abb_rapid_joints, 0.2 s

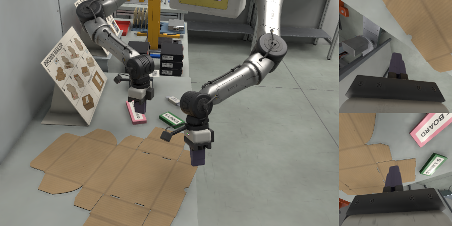R joints 64 24 -93 89 66 -77 156, 502 -82 118, 0 0 -100, -100 -2 0, 0. L joints 61 17 -74 51 43 -72 -15, 692 201 119, 28 21 -94, -75 -56 -35, 0. Torso joints 460. Base. Camera 1438 373 762, -80 -29 -53, -37 93 5
T_ROB_R: MoveAbsJ [63.6,24.4,-92.5,88.6,65.7,-76.7,156.3], vmax, fine, tool0;
T_ROB_R: g_MoveTo 0.0;
T_ROB_L: MoveAbsJ [60.6,16.7,-74.0,50.9,43.4,-71.5,-14.8], vmax, fine, tool0;
T_ROB_L: g_MoveTo 0.0;
Set_torso [460.0];
Set_base [0.0,0.0,0.0];

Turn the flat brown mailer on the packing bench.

T_ROB_R: MoveAbsJ [63.9,24.5,-92.4,89.0,65.9,-77.1,156.4], vmax, fine, tool0;
T_ROB_R: g_MoveTo 0.5;
T_ROB_L: MoveAbsJ [60.8,17.0,-74.0,51.6,43.6,-72.0,-14.7], vmax, fine, tool0;
T_ROB_L: g_MoveTo 0.5;
Set_torso [435.1];
Set_base [0.0,-0.1,0.0];
